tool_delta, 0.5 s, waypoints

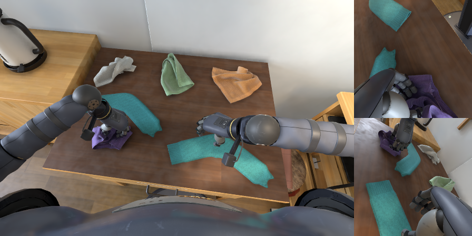R 110 565 222, 0 100 0, -75 0 66, 45, tips 15 17 124, 21 76 125, 4 77 125, -13 77 121, -28 79 110. L -250 623 264, -47 88 -2, -88 -47 -5, 30, tips 15 -24 124, 21 -69 124, 5 -68 124, -13 -66 122, -28 -69 109. Base. Head 0 62. Camera 1457, 0 88 47, 100 0 0

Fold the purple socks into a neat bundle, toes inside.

R500500500500500500501t500500500m500499500r500500500l500500500 L500499497500500500470t503468490i500514497m500508498r500502500l500503500
